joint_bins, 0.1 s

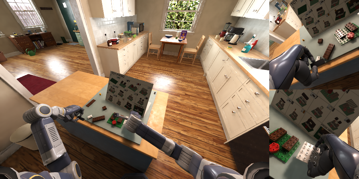R joints 9 29 -66 96 -7 -88 78, 462 25 940, 6 19 -98, 96 -29 0, 35, tips 15 13 113, 15 81 114, 6 45 63, -10 43 56, -22 42 51. L joints 43 24 -8 104 32 -101 -39, 448 363 1014, 0 1 -100, -96 30 0, 4, tips 17 -32 107, 18 -59 108, 6 -44 67, -10 -42 59, -22 -41 54. Torso joints 685. Base. Camera 116 -1 1554, 75 -1 -66, -1 -100 0

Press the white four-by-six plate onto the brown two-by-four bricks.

110 140 135 110 132 129 138 53 128 128 128 128 128 128 128 128 128 128 128 128 128 128 128 128 128 128 128 128 127 128 0 128 128 128 128 128 128 128 128 128 128 128 128 128 128 128 128 128 128 128
